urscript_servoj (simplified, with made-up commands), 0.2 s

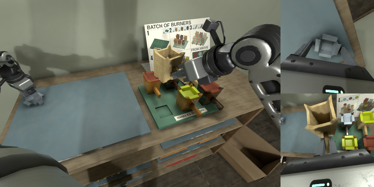R joints 57 11 -48 106 52 -84 13, 471 76 1089, 37 60 -71, 84 -54 -2, 13. L joints 93 90 -124 57 -72 64 -36, 264 695 879, 0 0 -100, -3 100 0, 95. Torso joints 463. Base. Head 26 45. Camera 113 36 1339, 63 32 -71, 45 -90 0
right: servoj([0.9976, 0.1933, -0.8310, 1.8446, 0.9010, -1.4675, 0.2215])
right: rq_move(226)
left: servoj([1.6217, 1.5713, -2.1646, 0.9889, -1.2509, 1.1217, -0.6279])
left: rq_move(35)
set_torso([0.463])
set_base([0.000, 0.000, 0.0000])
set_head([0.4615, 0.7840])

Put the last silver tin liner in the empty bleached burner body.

right: servoj([0.9966, 0.1940, -0.8302, 1.8462, 0.9006, -1.4659, 0.2214])
right: rq_move(255)
left: servoj([1.6139, 1.5657, -2.1701, 0.9846, -1.2382, 1.1111, -0.6318])
